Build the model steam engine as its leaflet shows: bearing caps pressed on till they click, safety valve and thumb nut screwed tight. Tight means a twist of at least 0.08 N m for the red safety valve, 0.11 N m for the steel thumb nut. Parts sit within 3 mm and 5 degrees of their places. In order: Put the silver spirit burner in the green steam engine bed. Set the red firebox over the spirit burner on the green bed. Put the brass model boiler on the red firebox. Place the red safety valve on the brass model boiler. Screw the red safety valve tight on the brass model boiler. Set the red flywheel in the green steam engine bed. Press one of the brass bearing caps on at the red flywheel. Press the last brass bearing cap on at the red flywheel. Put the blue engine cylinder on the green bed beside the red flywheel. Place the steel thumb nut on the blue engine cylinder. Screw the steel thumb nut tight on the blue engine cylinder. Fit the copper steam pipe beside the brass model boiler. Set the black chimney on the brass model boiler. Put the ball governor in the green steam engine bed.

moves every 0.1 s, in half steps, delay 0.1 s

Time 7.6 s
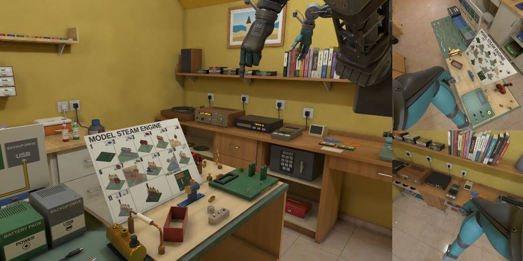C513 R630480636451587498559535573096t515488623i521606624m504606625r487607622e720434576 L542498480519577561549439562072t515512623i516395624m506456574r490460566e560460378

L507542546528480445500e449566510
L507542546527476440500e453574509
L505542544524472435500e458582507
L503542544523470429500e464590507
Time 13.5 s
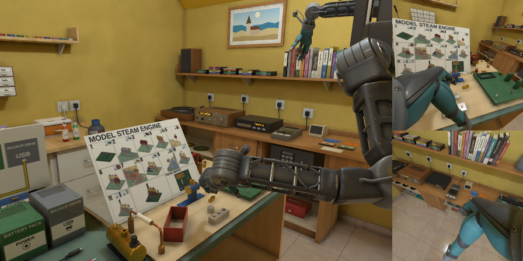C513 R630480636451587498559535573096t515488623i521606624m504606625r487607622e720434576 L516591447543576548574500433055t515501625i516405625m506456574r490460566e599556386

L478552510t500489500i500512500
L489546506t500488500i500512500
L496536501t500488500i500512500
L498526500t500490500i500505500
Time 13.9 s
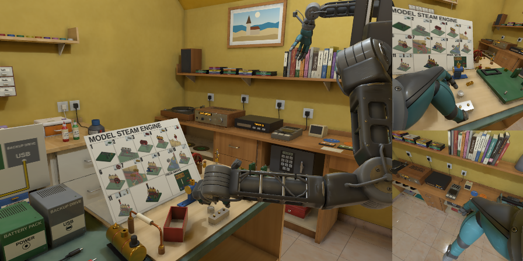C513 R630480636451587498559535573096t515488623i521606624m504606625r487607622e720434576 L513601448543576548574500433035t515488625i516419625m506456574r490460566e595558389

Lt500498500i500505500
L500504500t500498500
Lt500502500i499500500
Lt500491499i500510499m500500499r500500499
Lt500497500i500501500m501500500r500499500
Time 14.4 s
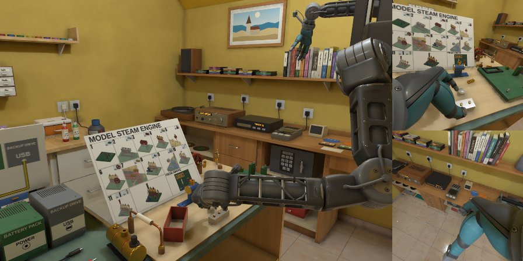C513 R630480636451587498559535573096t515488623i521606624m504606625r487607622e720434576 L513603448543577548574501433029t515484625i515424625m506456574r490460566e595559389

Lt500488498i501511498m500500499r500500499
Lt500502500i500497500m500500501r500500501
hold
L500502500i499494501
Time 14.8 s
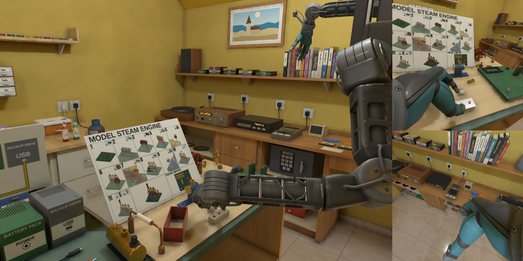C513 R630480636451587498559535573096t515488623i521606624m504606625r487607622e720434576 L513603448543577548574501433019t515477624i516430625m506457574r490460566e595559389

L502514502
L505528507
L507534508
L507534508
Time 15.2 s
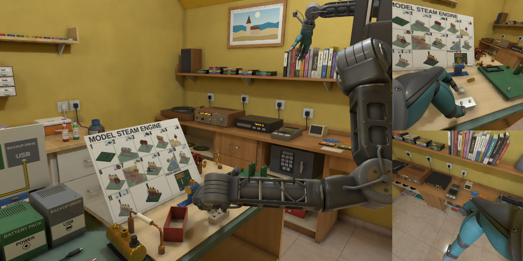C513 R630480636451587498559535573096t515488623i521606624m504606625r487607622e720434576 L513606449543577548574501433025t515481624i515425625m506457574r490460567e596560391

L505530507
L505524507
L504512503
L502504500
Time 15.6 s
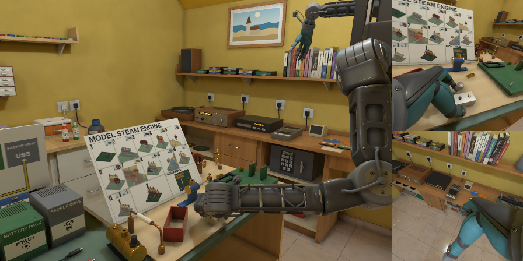C513 R630480636451587498559535573096t515488623i521606624m504606625r487607622e720434576 L514612450543577548574501433025t515481624i515425625m506457574r490460567e596561392

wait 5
L502502498
hold
hold
hold
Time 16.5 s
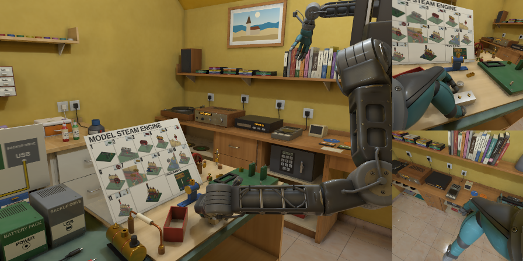C513 R630480636451587498559535573096t515488623i521606624m504606625r487607622e720434576 L515612450543577548574501433025t515481624i515425625m506456574r490460567e596561392

L500500500t500494500i500505500
hold
Li500505500
Lt500496500i500505500
Lt500496500i500505500
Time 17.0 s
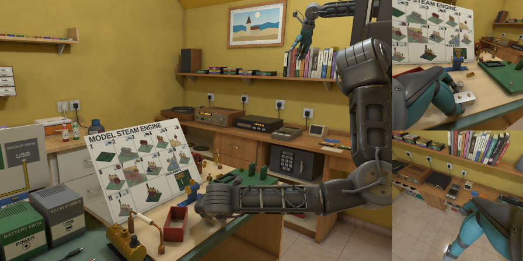C513 R630480636451587498559535573096t515488623i521606624m504606625r487607622e720434576 L514612450543577548574500433017t515475624i515431625m506456574r490460567e596561392

Li500505500
Lt500501500i500505500
Li500505500
L500496500t500497499i500503499r500500499
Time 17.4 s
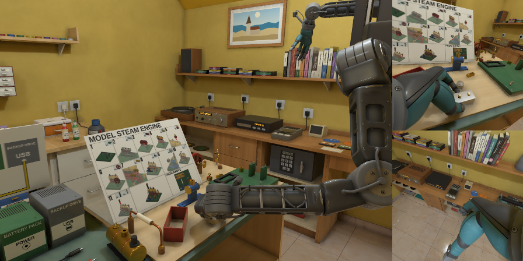C513 R630480636451587498559535573096t515488623i521606624m504606625r487607622e720434576 L514612450543577548574501433014t515475624i515436626m506456574r490460567e596561392

L500472500t500488498i501510497m500500498r500500498
L500446502t501483496i502512496m500500497r500500497
L500422510t501490498i501507498r500500497
L505414524i501508498m500500497r500500497
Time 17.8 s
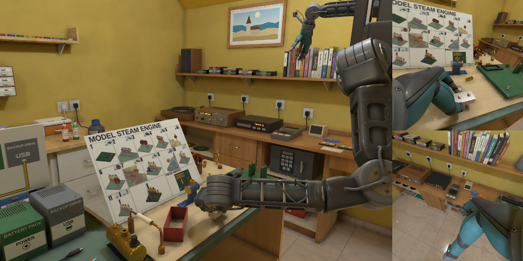C513 R630480636451587498559535573096t515488623i521606624m504606625r487607622e720434576 L515602451543577548574501433011t515473624i515437625m506456572r490460564e597559390

L510422551t501490498i501509497m500500497r500500497
L513442576t502488497i502512496m500500497r500500497
L517466595t501486497i502514496m500500497r500500497
L519486602t502484495i503515495m500500497r500499497
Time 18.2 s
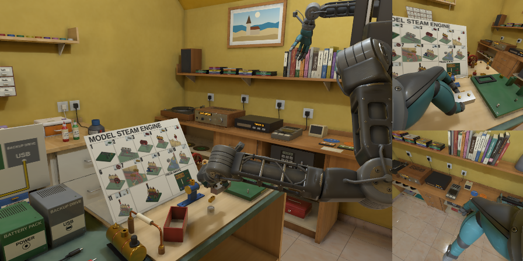C513 R630480636451587498559535573096t515488623i521606624m504606625r487607622e720434576 L518590465543577547574500433011t515473624i515437625m506456569r490460560e596559390

L519496604t502486496i502513496m500500497r500499497
L517498604t501488497i501511497m500500497
L519498604t501491498i501509497m500500497r500499498
L519500604t501488497i501511496
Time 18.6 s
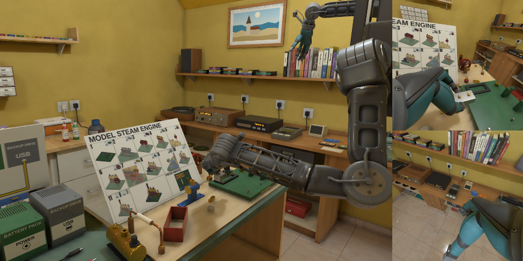C513 R630480636451587498559535573096t515488623i521606624m504606625r487607622e720434576 L522589487543577548574500433011t515472624i515436625m507456565r490459557e592563397

L519500604t501486497i502514496m500499498r500499499
L519500604500502498500t502484496i503515495r500499499
L519510602t502482495i503517495
L517524594t502481494i503519493e493522562
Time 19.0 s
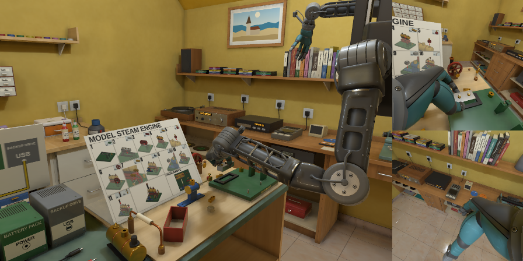C513 R630480636451587498559535573096t515488623i521606624m504606625r487607622e720434576 L527590509545576547573499432011t515472624i516436625m507455563r490457556e587567408

L513544564
L507558534
L502554511
L501538504
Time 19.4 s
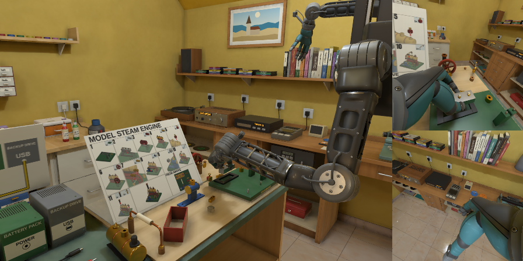C513 R630480636451587498559535573096t515488623i521606624m504606625r487607622e720434576 L528600518545576547573499432011t515472624i515437625m507455563r490457556e588570416

L502518500t502484495i503516495
L500506498t501490497i501510497
Lt501492498i501508498
hold
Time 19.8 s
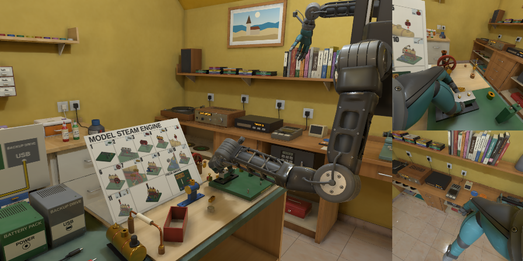C513 R630480636451587498559535573096t515488623i521606624m504606625r487607622e720434576 L529603518544576548573500432012t515473624i515436625m507455563r490457556e589570416

hold
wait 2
L500502500498500502500
L498506500496500501500
L498508502494502501500
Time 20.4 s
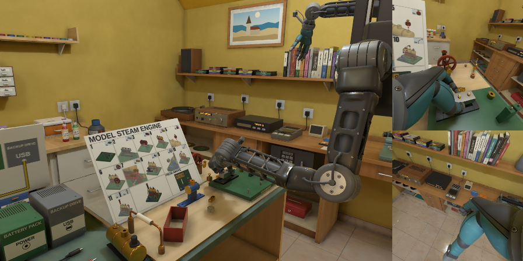C513 R630480636451587498559535573096t515488623i521606624m504606625r487607622e720434576 L529603518544577547573499432012t515473624i515436625m507455563r490457556e588570416

L498510502494502501500
L500508500496500501500
hold
L500502500
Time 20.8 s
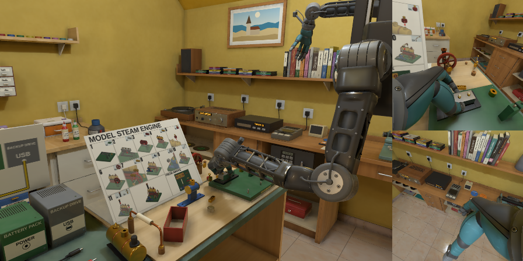C513 R630480636451587498559535573096t515488623i521606624m504606625r487607622e720434576 L528605518544579544573497432012t515473624i515436625m507455563r490457556e588570416

L498504502
L500504502
hold
L500502500
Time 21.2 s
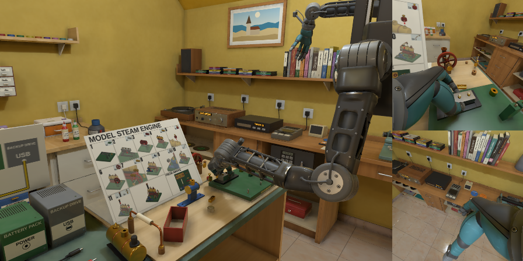C513 R630480636451587498559535573096t515488623i521606624m504606625r487607622e720434576 L528606519544579544573497432012t515473624i515436625m507455563r490457556e588570416

L500504500
L500508500
L500510500
L500510498t501490498i501509498
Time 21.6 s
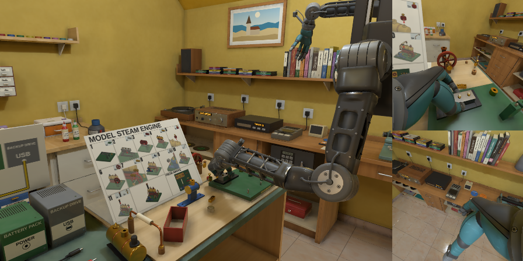C513 R630480636451587498559535573096t515488623i521606624m504606625r487607622e720434576 L528607519544578544573498432012t515473624i515437625m507455563r490457556e588570417

L500500498t501487497i501510497
Lt501485496i501511497
Lt501486496
Li502512496
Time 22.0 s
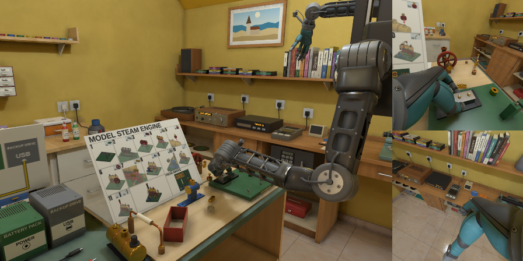C513 R630480636451587498559535573096t515488623i521606624m504606625r487607622e720434576 L528606518544579544573497432011t515472624i515437625m507455563r490457556e588570416

hold
hold
L502500500t501491498i501509498
L502500498t500497500i500503500
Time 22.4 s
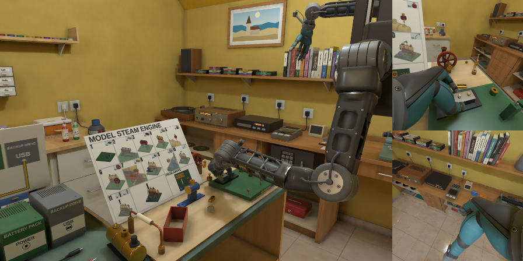C513 R630480636451587498559535573096t515488623i521606624m504606625r487607622e720434576 L528607518544579544573497432011t515472624i515436625m507455563r490457556e588570416

Lt500501500i500499500
Lt500503500i500497500
Lt500505500i500494500m500500501r500500501
Lt500506500i500491500m500500502r500502505
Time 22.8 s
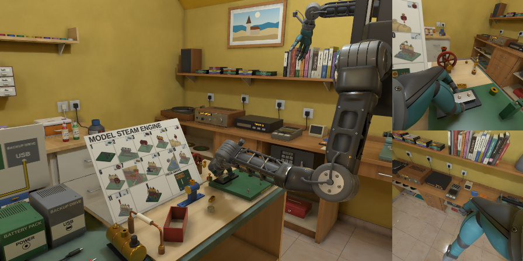C513 R630480636451587498559535573096t515488623i521606624m504606625r487607622e720434576 L528606518544579544573497432016t515476624i515434625m507455563r490457556e588570416

Lt500504500i500491500m500502507r500501505
Lt500501500i499492500m500502508r500501505
Li499498500m500501507r500501506
Li500502500m500499505
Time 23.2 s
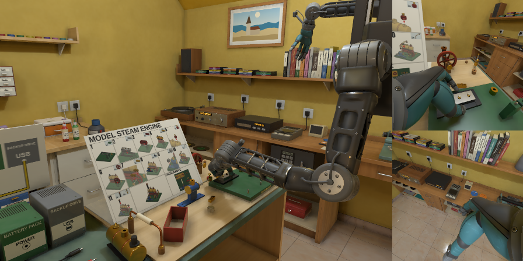C513 R630480636451587498559535573096t515488623i521606624m504606625r487607622e720434576 L528607518544579544573497432023t515479624i515425625m507457571r490459562e588570416

hold
hold
L500496500r500500501
L500480500
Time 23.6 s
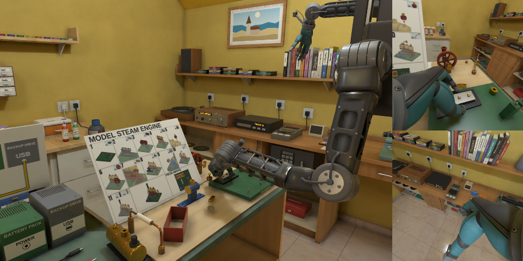C513 R630480636451587498559535573096t515488623i521606624m504606625r487607622e720434576 L528606518544579544573497432022t515479624i515427625m507456574r490460565e588570416

L498464500
L498454500
L500456500
L500474500
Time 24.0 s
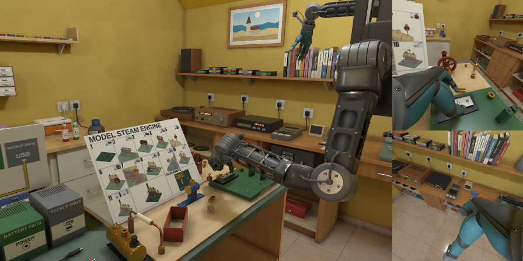C513 R630480636451587498559535573096t515488623i521606624m504606625r487607622e720434576 L528598518544579544573497432022t515479624i515427625m507456574r490460566e586569415

hold
hold
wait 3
L498500502
hold
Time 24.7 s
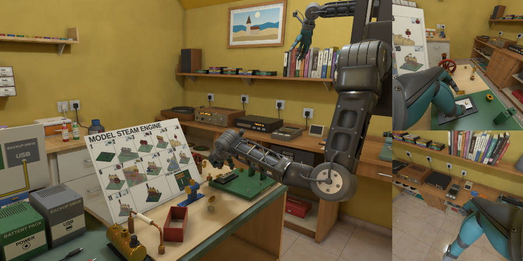C513 R630480636451587498559535573096t515488623i521606624m504606625r487607622e720434576 L528597518544579544573497432022t515479624i515427625m507456574r490460566e586569415

hold
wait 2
Lt500504501i500495501m499500505r500500501
Lt500515502i501486502m499496524r500502515
Lt500526500i502477501m497473544r498489540
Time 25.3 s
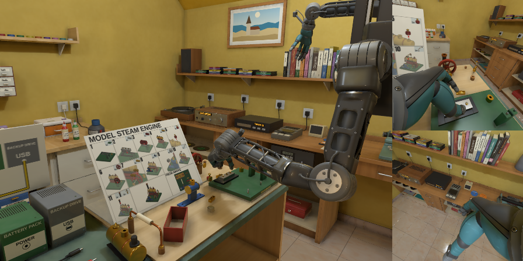C513 R630480636451587498559535573096t515488623i521606624m504606625r487607622e720434576 L528597518544579544573497432025t515481625i515424626m506456577r490460567e586569415

Lt500528498i505476499m497449545r496451554
Lt500520497i505481497m497450528r496434539
Lm501468508r499445515
Lm501481500r501478499
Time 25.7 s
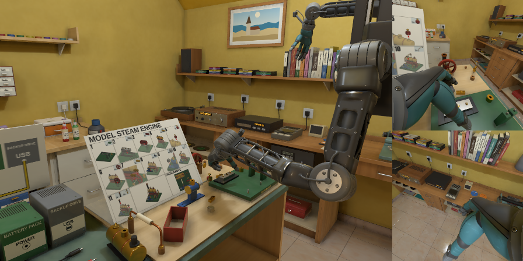C513 R630480636451587498559535573096t515488623i521606624m504606625r487607622e720434576 L528597518544579544573497432093t515510624i520397625m503408626r486409624e586569415

Lr501491498
hold
Lr500496500
L498494498t500489501i500506501m500506499r500508500
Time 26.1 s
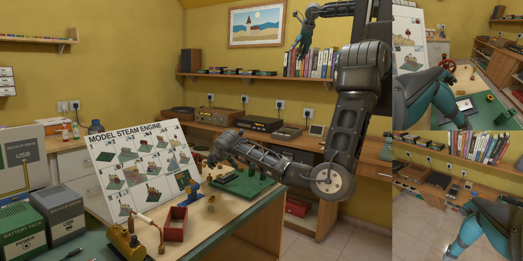C513 R630480636451587498559535573096t515488623i521606624m504606625r487607622e720434576 L528597518544579544573497432096t515512623i521395624m504394626r487393621e586569415

L494474491500498500500t500484501i500512501m500511499r500513500
L487458475500494500500t500485501i500514501m500511500
L473460445500488500500t500495500i500511500m500512500r500511500
L461472420498484502500t500497500i500504500m500506500r500505500
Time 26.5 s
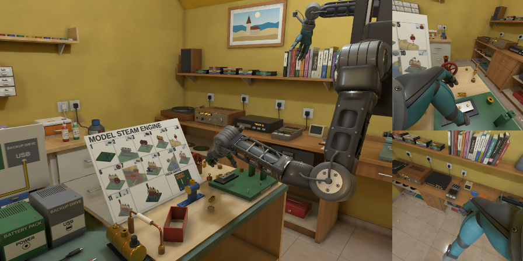C513 R630480636451587498559535573096t515488623i521606624m504606625r487607622e720434576 L526591515542579545575497434075t515497624i521408626m504405625r487405621e586568412

L454478407498480502500t500498500i500503500m500505500r500505500
L452478406500480502500t500494500i500501500m500499500e519488459
L453478404500480502500t500488500i500505500m500502500e520488463
L453478404500480502500t500496500i500502500
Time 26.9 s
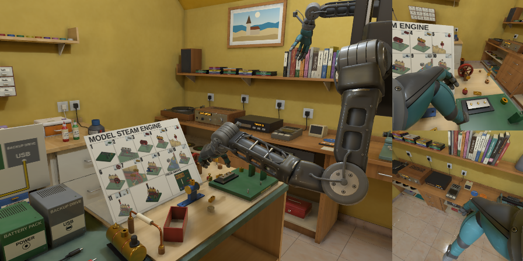C513 R630480636451587498559535573096t515488623i521606624m504606625r487607622e720434576 L516586496534580550584498445067t515493624i521412626m504410625r487411621e589565402

L453480404498480502500t500503500i501500500
L452480406498480500500i500498500
L452478406498480500500
L452478406500480502500
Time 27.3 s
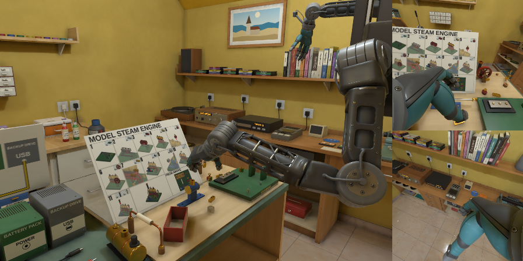C513 R630480636451587498559535573096t515488623i521606624m504606625r487607622e720434576 L505581476526580554591498458065t515493625i521413626m504412625r487412621e591562395

L452478406500480502500
L454480407498478502500
L452480406498478502500
L454482407500480502500
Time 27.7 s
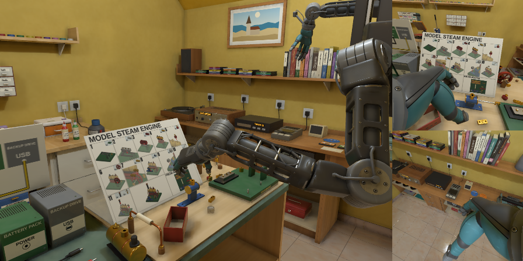C513 R630480636451587498559535573096t515488623i521606624m504606625r487607622e720434576 L494577456517581556596499473066t515494624i521413626m504412625r487412621e592559391

L452494406500480502500
L455514411498480502500
L464548427498484502500
L474574448498488502500
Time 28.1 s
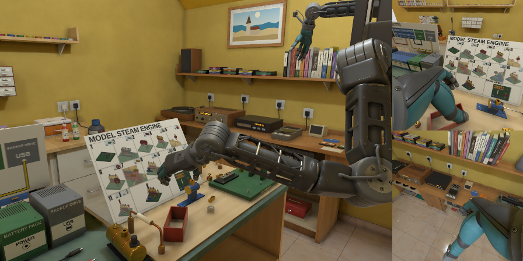C513 R630480636451587498559535573096t515488623i521606624m504606625r487607622e720434576 L484577437508581558599500487066t515494624i521413626m504412625r487412621e591558390

L487586473
L496578491
L500560500
L500538500
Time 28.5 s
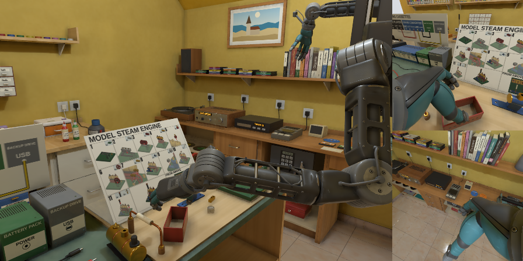C513 R630480636451587498559535573096t515488623i521606624m504606625r487607622e720434576 L481594432505582557600500490066t515494624i521413626m504412625r487412621e592561393

L500518500
hold
hold
hold
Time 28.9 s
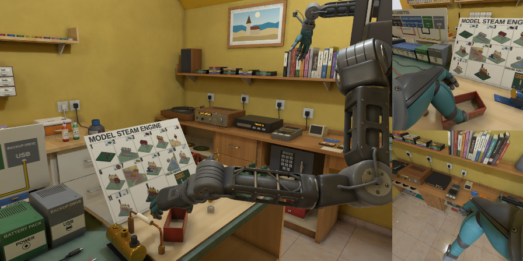C513 R630480636451587498559535573096t515488623i521606624m504606625r487607622e720434576 L481597432505582557600501491066t515494624i521413626m504412625r487412621e592561394

hold
L501514504
L500530508502498500500
L502538511
L502536511
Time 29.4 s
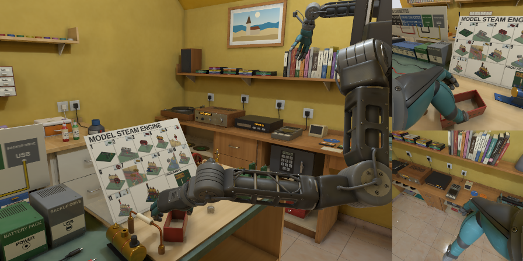C513 R630480636451587498559535573096t515488623i521606624m504606625r487607622e720434576 L481601433504581558600501491066t515494624i521413626m504412625r487412621e593562396

L500532508
L501524506
L501514504
hold
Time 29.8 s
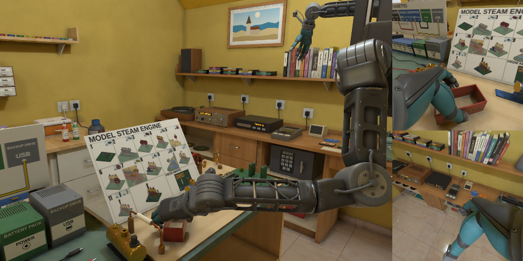C513 R630480636451587498559535573096t515488623i521606624m504606625r487607622e720434576 L481607435504581558600501491066t515494624i521413626m504412625r487412621e593563397

hold
hold
Lt500495500i500504500m500505500r500505500
hold
Li500504500m500505500r500505500
